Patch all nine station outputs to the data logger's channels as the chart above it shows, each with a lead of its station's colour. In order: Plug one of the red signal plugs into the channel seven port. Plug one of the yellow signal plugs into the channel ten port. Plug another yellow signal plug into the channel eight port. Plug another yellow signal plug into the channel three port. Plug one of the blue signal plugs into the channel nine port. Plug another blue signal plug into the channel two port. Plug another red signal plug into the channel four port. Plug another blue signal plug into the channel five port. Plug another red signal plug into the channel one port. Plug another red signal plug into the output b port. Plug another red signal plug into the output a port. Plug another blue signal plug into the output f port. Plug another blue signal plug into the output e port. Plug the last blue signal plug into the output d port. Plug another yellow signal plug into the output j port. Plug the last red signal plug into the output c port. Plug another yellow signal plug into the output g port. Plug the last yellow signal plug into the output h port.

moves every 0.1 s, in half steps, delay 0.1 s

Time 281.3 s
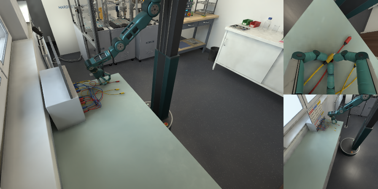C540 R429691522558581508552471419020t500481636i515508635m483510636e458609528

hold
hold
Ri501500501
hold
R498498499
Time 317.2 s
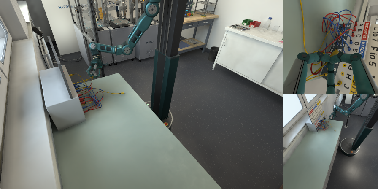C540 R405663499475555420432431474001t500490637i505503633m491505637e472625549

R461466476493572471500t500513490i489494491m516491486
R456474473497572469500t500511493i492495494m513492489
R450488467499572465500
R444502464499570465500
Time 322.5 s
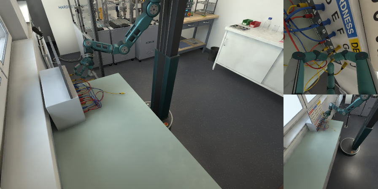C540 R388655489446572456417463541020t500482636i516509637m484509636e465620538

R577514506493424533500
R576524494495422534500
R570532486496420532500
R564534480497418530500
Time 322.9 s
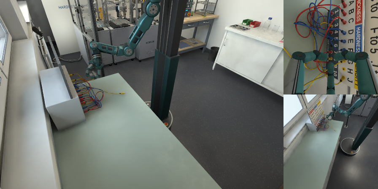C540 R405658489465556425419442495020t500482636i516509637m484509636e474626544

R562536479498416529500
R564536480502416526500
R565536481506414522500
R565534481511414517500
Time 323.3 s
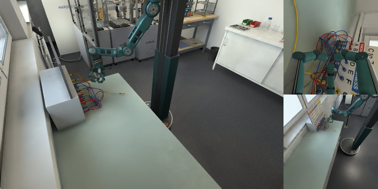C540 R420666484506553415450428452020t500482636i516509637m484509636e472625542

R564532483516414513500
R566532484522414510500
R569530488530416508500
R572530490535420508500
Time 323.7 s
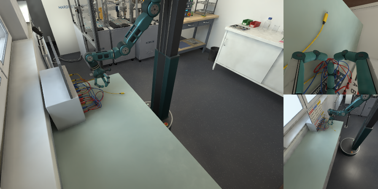C540 R436674481550565442499434425020t500482636i516509637m484509636e467618532

R575532493538424510500
R574534498538430510500
R563532503533444511500
R548530504525456512500
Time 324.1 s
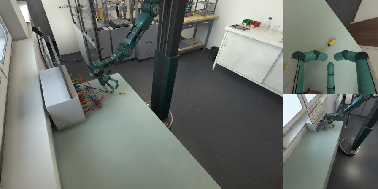C540 R452682482563577495546457422020t500482636i516509637m484509636e471614515

R531524506517470510500
R518516505510482508500
R508508502504492505500
hold
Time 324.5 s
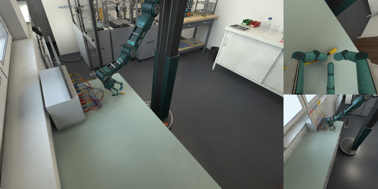C540 R458686484557581517564470429020t500482636i516509637m484509636e478615509

hold
hold
R508516507500516500500
R518530512500530500500
R521530512500526500500
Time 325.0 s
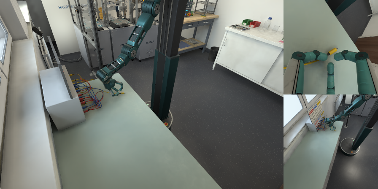C540 R459688484557581514561470426020t500482636i516509637m484509636e478615510

R515522506500514500500t500503500i497498499m502499500
R508516502t500505500i495497499m504498500
R504514500i495497500
R503514502t500504501i496498500m503498501
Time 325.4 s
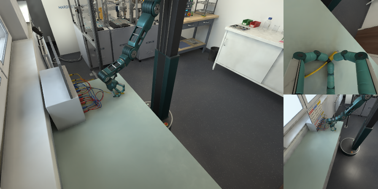C540 R462692485558581507551470419016t500484636i513508636m485509635e479618512

R505512503t500503501i500500501m503498501
R504506505t500504501
R504500505t500499500m503498501
R505496503t500502498i497498498m502499499
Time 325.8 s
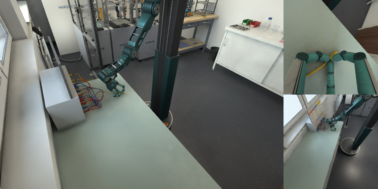C540 R462692485558582506551470419009t500488637i512507637m489506636e479618513

R503492502t500503497i495497496m504498496
R497484501t500505497i494497496m504498496
R496480500m505497497
R496480500m506496496
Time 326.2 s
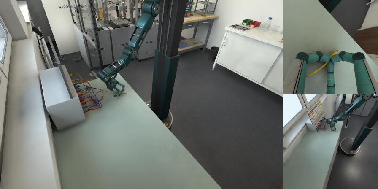C540 R462690485558581507551470419006t500489636i509505634m489506636e480619513

R496480500t500505497i496498498
R497486501t500506497i496498498m507496495
Rt500506496m508496494
R500498500t500507496i495497497m509495494
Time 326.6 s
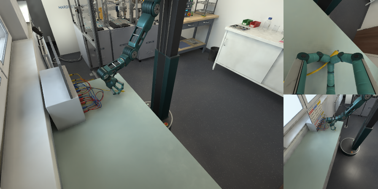C540 R461687485558581507551470419002t500490636i506504633m490506636e480619514

Rt500507495m510494493
Rt500508495i494497496m510494492
Rt500509494i493496495m511494491
R491494500497508494500
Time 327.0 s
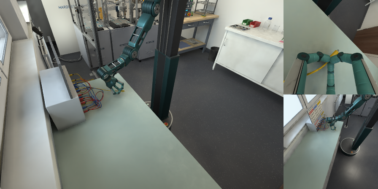C540 R461686485558581507551470419002t500490636i506503633m490506636e480619514

R474480497486518483500t500510493m512493490
R447468496476534482500
R418458500469554485500
R402456507465566489500
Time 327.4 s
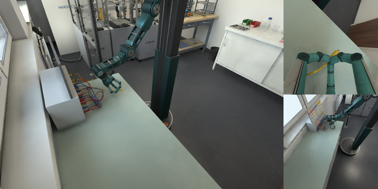C540 R455682484565575491536458416002t500490636i505503633m490506636e473616516

R402458512464572494500
R411464517468574496500
R420468520472576496500i492495494m513493490
R424468522481578494500t500512492i490494493m514492488
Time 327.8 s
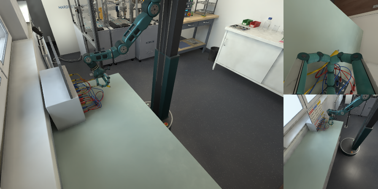C540 R434673485550563440489436424002t500490636i505503633m490506636e463616531

R426468523486580492500t500510493i492495494m513493490
R427466524491580488500
R426464525494580485500t500512492i491495493m514492488
R424464526499580481500t500510493i492495494m513493490
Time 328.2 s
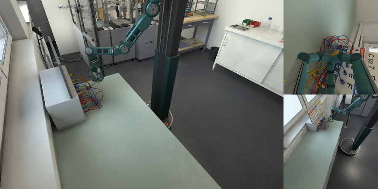C540 R416665489508553415446431452001t500490637i505503633m491505637e466621543

R426466525503578479500t500511492i491495493m513492489
R426468523505576475500t500510493i492495494
R425474520506576473500
R426488514507574472500
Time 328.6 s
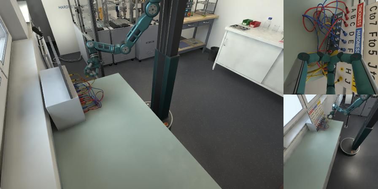C540 R398657495467556424419442493001t500490637i505503634m491505637e468623547

R431504505506570469500
R440516496507562472500t500511492i491495493
R452522492505552478500t500512491i489494492m515491487
R467520489504538484500t500514490i488493490m517490485
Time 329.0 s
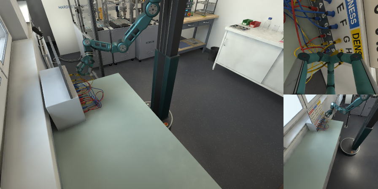C540 R382658497448569451415460535001t500490637i505503634m491505637e462618544

R480514491503524490500t500514489i487493489m517490484
R490508494500514496500
Rt500511492i491495493m514492488
Rm513492489
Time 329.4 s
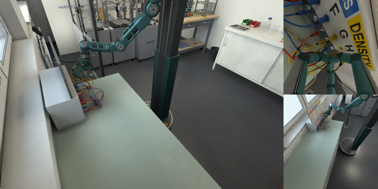C540 R377661495445575463421467552001t500490637i505503634m491505637e459615540

hold
hold
R498502499502502501500
R495502497502508501500
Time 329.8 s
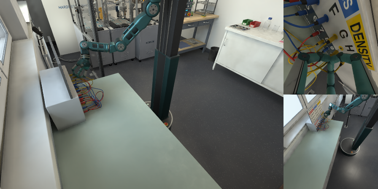C540 R377661495444575464421467552001t500490637i505503634m491505637e459615540

R491502495500510500500
R491500495
R490498494
R490500494
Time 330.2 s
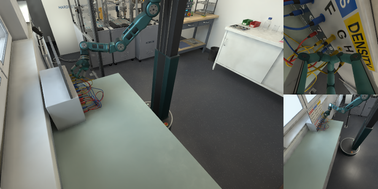C540 R375662494443575467424467556001t500490637i505503634m491505637e459614539

R491500495
R491498495t500512492m514492488
R488498493t500513490i489494491m515491486
R484498491t500514490i488493490m517490485
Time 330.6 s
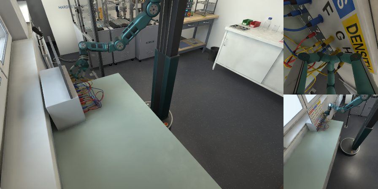C540 R374662494443575467424467556001t500490637i505503634m491505637e457613539

R483498490t500515489i487493489m518490484
R482498488
R480496487
R479496488
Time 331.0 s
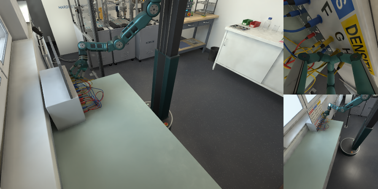C540 R373662493443576467424467556001t500490637i505503633m491505637e456611538

hold
R490498494
R495498497
R497500498
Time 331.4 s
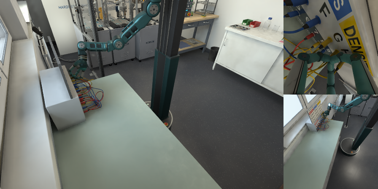C540 R373662493443575467424467556001t500490637i505503634m491505637e455610538

R500500500
hold
R500500500
Rt500514490i488493491m516491486
Rt500511492i491495494m513492489
hold
R502500501t500507494i495497496m509495491
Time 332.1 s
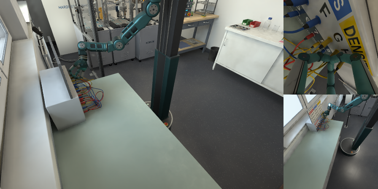C540 R373661493443575467424467556001t500490638i505503634m491505638e456611538

R505500503t500499497i503502500m501499496
Rt500492499i510506502m494503498
Rt500491500i510506502m493504499
Rt500491501m492505501
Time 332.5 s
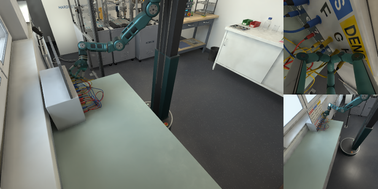C540 R373662493443575467424467556008t500487636i510506635m489506635e457612539

Rt500494500m494504501
Rt500496500
hold
hold
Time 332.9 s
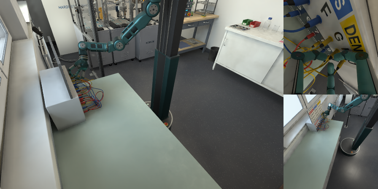C540 R373661493443575467424467556022t500480636i515509636m483510636e457612539

Rm499501501
Rt500494500i504503500m495503500
R508498502t500488500i509505500m489506500
R513492505t500481502i514508503m483510502
R519484511t500478508i514508508m479512508
